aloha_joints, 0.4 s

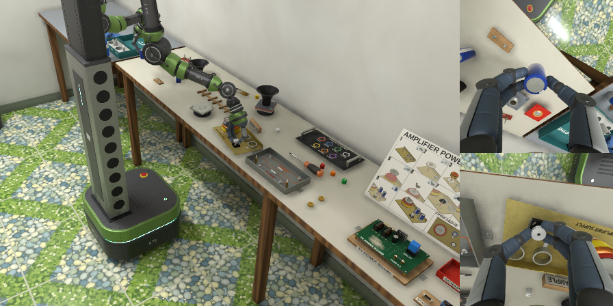R joints 50 -1 74 -29 -41 -133, 313 -552 42, -1 1 -100, -18 98 1, 13, tips 0 -14 145, 12 16 146, -12 15 146. L joints 13 -16 107 -38 -106 -72, 309 340 156, 0 0 -100, -59 81 0, 26, tips 0 22 145, 12 -21 146, -12 -21 146. Torso joints 839. Base. Camera -698 -1788 1101, 51 64 -58, 80 -60 4
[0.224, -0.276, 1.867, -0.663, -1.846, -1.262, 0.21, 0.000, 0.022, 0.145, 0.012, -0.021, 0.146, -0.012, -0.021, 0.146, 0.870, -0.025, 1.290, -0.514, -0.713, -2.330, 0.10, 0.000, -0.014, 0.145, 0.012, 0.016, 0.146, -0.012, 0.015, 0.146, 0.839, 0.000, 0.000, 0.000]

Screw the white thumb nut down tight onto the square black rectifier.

[0.224, -0.276, 1.868, -0.663, -1.846, -1.262, 0.09, 0.000, 0.007, 0.141, 0.012, -0.008, 0.142, -0.012, -0.008, 0.142, 0.856, -0.014, 1.274, -0.577, -0.758, -2.203, 0.00, 0.000, 0.000, 0.139, 0.012, 0.004, 0.142, -0.012, 0.002, 0.140, 0.839, 0.000, 0.000, 0.000]
